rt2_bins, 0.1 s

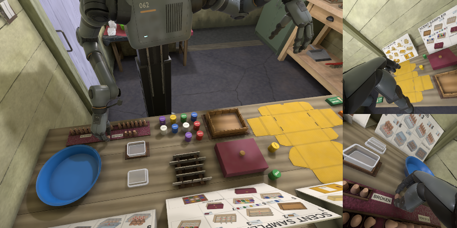R 294 -364 851, -2 1 -100, 88 -47 -2, 4, tips 17 32 124, 25 61 125, 6 44 70, -13 40 63. L 371 421 1226, 1 0 -100, -98 -17 -1, 96, tips 17 13 122, 29 -106 123, 6 -107 125, -18 -107 121. Base. Camera 796 -207 1551, -59 21 -78, 35 94 -1

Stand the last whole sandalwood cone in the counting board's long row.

0 128 128 128 128 128 128 255 128 128 128 128 128 128 128 128 128 128 128 128 128 128 128 128 128 128 0 128 128 128 128 128 128 128 128 128 128 128 128 128 128 128
